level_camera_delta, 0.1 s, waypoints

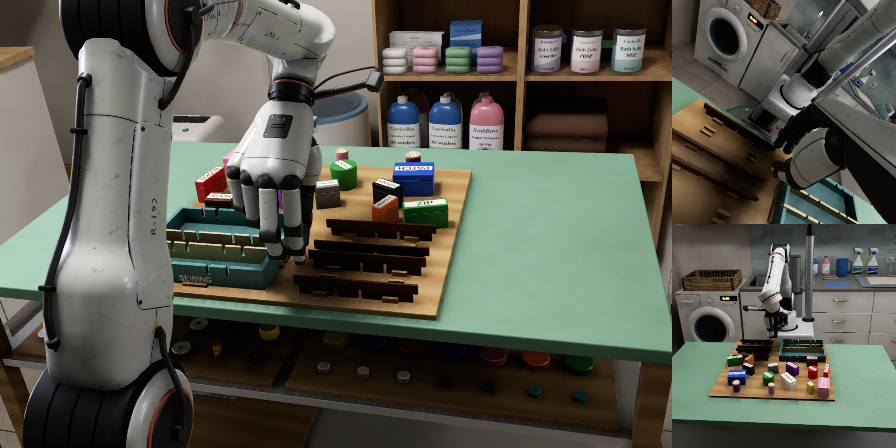R -97 486 854, -4 100 -6, -28 -7 -96, 23, tips 21 44 176, 34 88 178, 9 88 178, -14 57 91, -30 56 82. Base. Camera 559, -4 47 88, 100 8 0

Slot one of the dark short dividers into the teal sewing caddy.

R600510450501502499501t500500500i500500500m500499500r500500502l500499503 B500501500
